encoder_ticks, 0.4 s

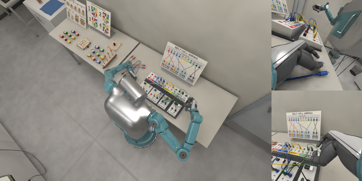R joints -30 61 52 131 98 -60 38, 376 -323 1061, 7 71 -70, 100 -9 0, 9, tips 17 30 106, 18 64 108, 7 44 75. L joints 38 48 -49 67 124 -104 -43, 296 276 843, -89 -26 -37, -28 96 0, 8, tips 15 -30 124, 16 -63 126, 6 -43 74. Torso joints 299. Base. Camera -136 -397 2387, 23 34 -91, 62 -77 -13
1702,2740,2645,3541,3166,1369,2476,9,17,30,106,18,64,108,7,44,75,2476,2598,1487,2809,3462,862,1562,8,15,-30,124,16,-63,126,6,-43,74,299,0,0,2048

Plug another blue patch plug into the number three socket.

1702,2740,2645,3542,3166,1368,2477,9,17,30,106,18,64,108,7,44,75,2461,2589,1484,2794,3451,870,1539,8,15,-30,125,16,-63,126,6,-43,74,299,0,0,2048
